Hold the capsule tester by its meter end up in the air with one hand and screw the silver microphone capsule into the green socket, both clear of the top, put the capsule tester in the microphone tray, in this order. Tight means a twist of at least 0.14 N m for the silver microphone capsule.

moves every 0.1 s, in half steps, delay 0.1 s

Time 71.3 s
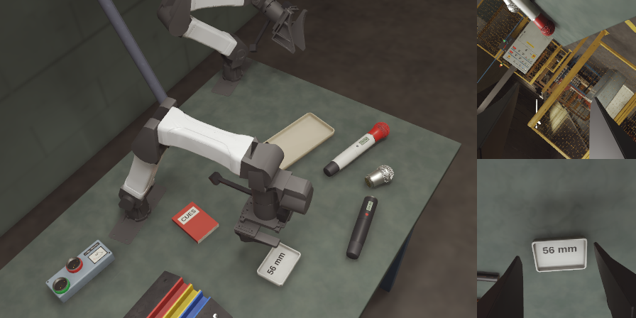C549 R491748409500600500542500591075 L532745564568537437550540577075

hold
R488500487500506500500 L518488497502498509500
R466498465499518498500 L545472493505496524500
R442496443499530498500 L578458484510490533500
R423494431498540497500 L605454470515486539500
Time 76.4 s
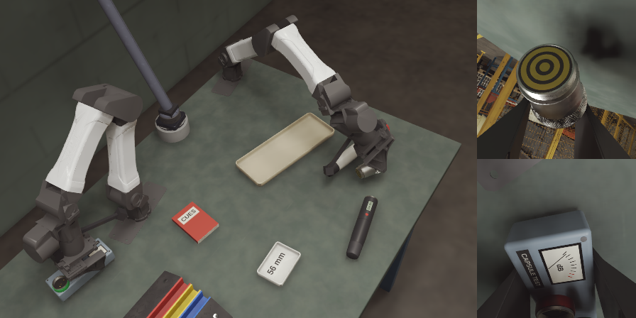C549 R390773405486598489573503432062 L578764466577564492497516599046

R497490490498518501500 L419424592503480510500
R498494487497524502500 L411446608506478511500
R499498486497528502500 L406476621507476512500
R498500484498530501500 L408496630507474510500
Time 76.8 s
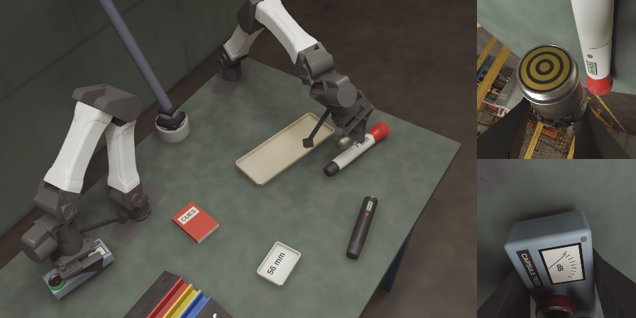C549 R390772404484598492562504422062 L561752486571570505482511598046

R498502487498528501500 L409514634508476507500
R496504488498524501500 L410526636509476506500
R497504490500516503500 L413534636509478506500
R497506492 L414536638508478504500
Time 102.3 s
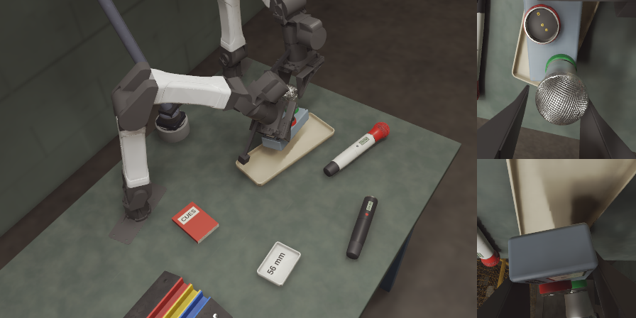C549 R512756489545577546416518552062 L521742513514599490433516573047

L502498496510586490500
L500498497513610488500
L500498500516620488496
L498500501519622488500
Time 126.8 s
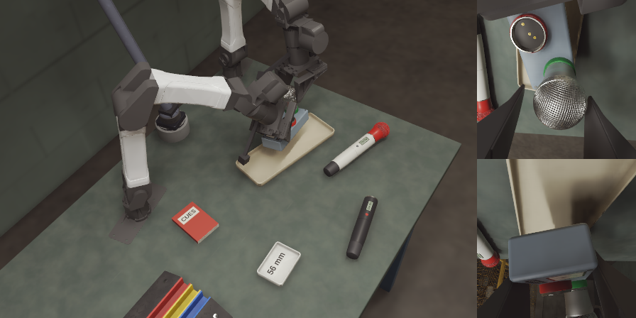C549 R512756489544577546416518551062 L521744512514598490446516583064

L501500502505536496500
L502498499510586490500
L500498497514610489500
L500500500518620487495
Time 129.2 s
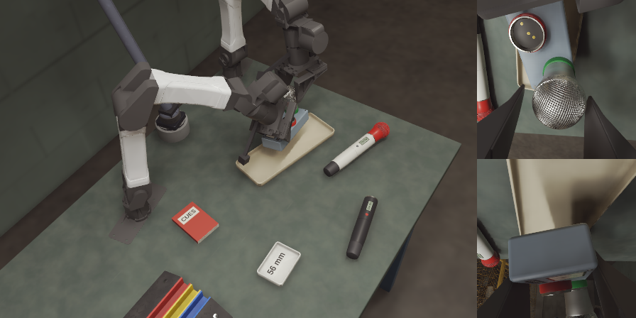C549 R512756489544577546416518551062 L521744512514598490447516583064

L500500500505536496500
L500498497510584490500
L500500497513608488500
L500500500516618488495
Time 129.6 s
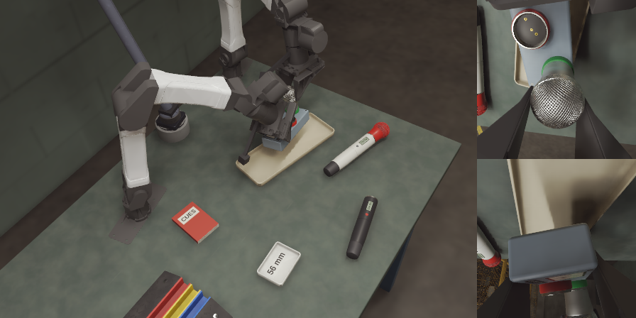C549 R512756489545577546416518552062 L521744512514598490454516587047

L498500501519620488500
L497500502518614491500
L495502504518602491500
L494502505515584494500
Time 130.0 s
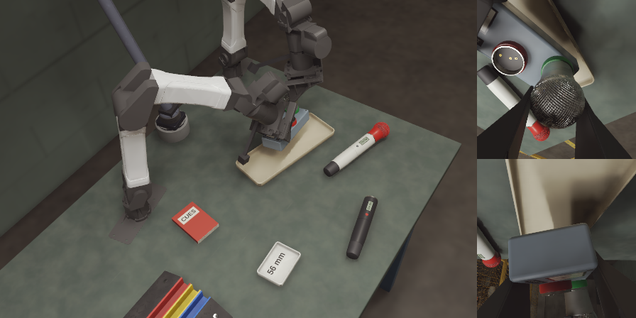C549 R512756489545577546416517552062 L522743512516598488535506594047

L492502506514566495500
L493502508510542500500
hold
hold
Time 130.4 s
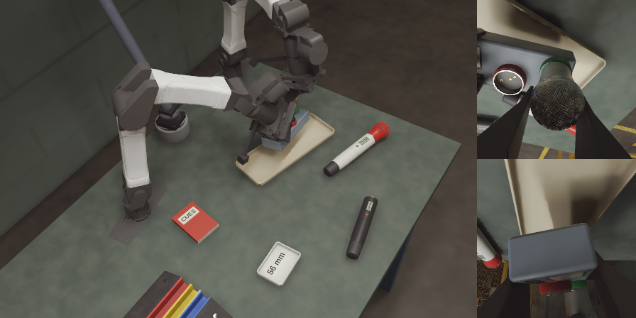C549 R512756488545577545417517553062 L523743511516598488562499578047

hold
L491500512505510504528
L490496513504504505500
L485476514502504503500
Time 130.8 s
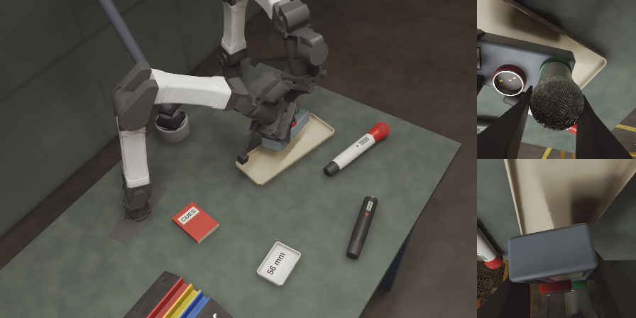C549 R512756488545577545417517553062 L522743511516598488562499578060

L486452511497502500500
L487434510495502496500
L489434508495502496500
L492454506
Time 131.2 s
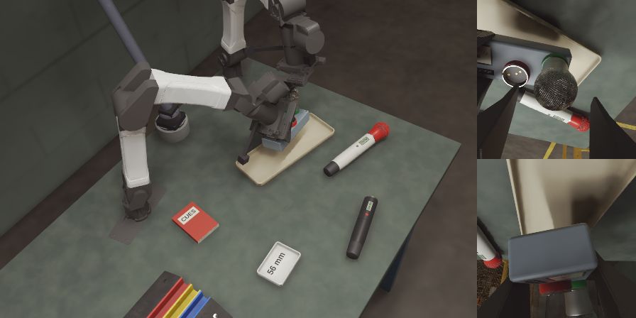C549 R512756488545577545417518552062 L520733513517598486563500578075

hold
L498492501
hold
hold
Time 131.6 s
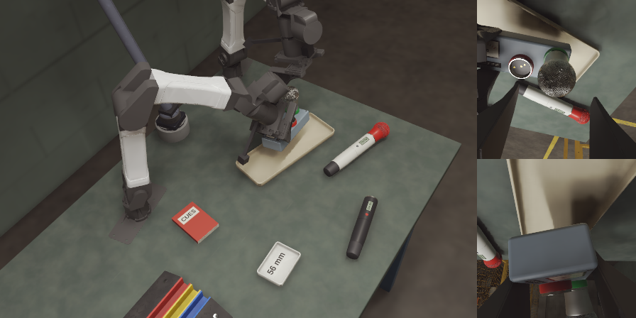C549 R512756488545577545417518552062 L520730514517598486563500577075

R514488509520514490500 L534470509477500482500
R499504498529532495500 L569440518457502463500
R487520492534542502500 L590414530446502448500
R490524493533540500500 L585414536450502447500
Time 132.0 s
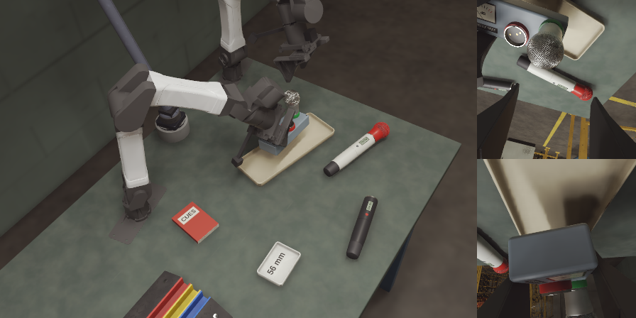C549 R509760487548575545424510564062 L528723516531590469564505577075

R502510499524526495500 L557436529467500463500
R513492508 L525468516
hold
hold
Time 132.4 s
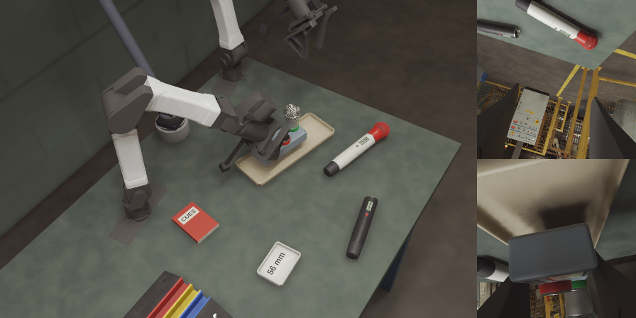C549 R505766484552574543435501576062 L537713520548574453565506576075

R526484515511500484500 L500500500500502500500
R526496515
R525504513510500487500
R522508513509500488500
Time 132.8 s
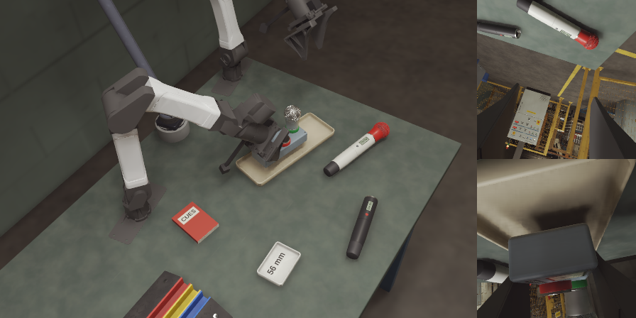C549 R505768484552573543436500577062 L537713520548574453565506576075

R517508510506500491500
R513506508505500494500
R513502508505500494500
R512504509504500495500
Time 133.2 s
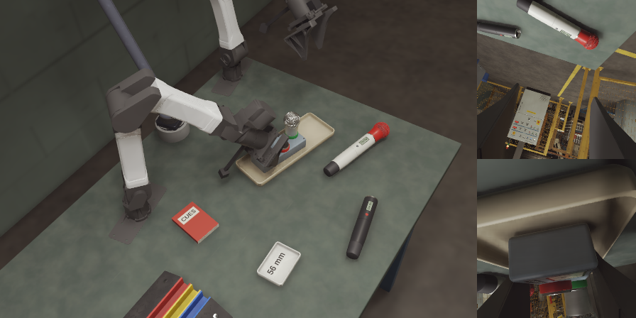C549 R505773484552574543437499577062 L537713520548574453565506576075

R509502506
R507500502
hold
hold
R504498502500500497513
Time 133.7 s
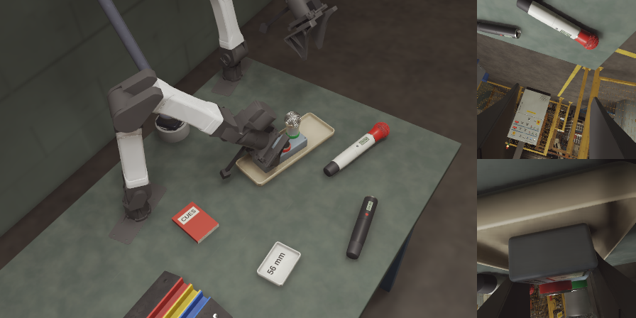C549 R505773484552574543436500577062 L537713520548574453565506576075

R504496502
R506494501
R506492501
R500476500
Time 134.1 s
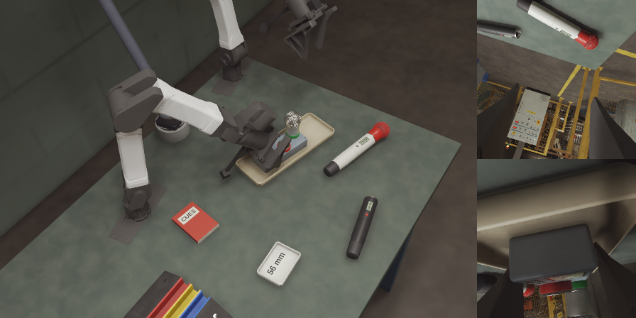C549 R505773484552573543436500577075 L537713520548574453565506576075

R494456495
R485436486
R477420480
R469404473
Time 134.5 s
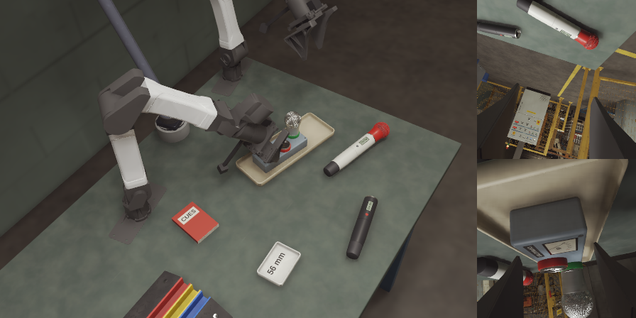C549 R503762482553573543437500577075 L537713520548574453565506576075

R465392467
R461398469
R464414472
R475446484
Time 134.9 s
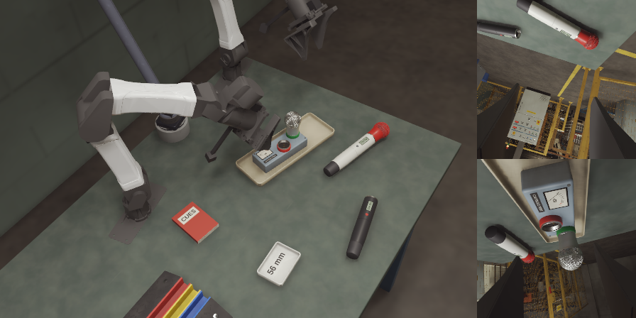C549 R498745477553573543437500577075 L537713520548574453565506576075

hold
hold
hold
hold
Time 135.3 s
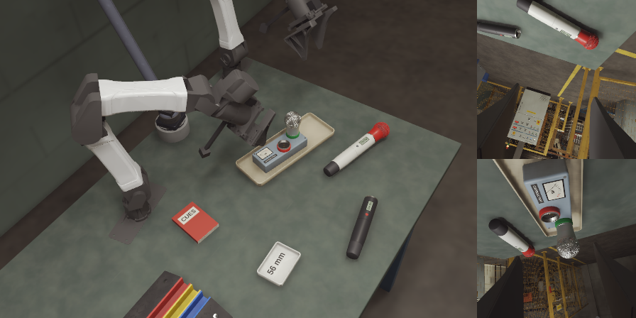C549 R496741476553573543437500577075 L537713520548574453565506576075

hold
R499498498
hold
hold
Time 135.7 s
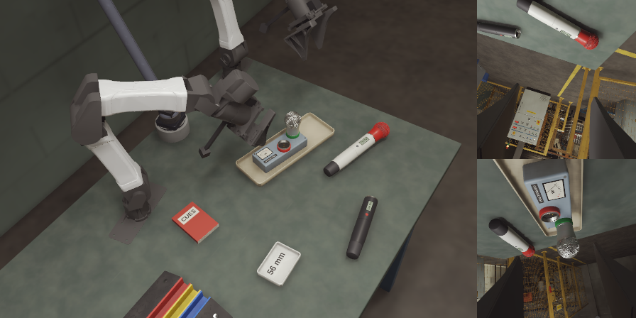C549 R496741476553573543437500577075 L537713520548574453565506576075

hold
hold
hold
hold
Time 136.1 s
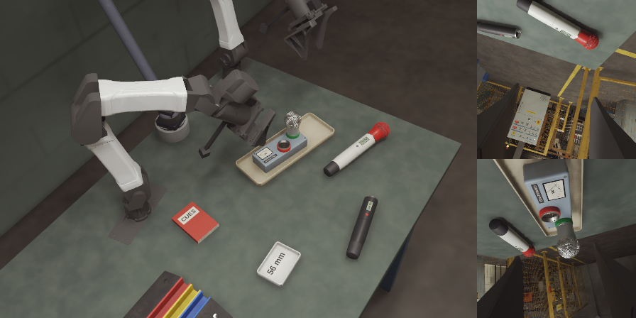C549 R496741476553573543437500577075 L537713520548574453565506576075

done
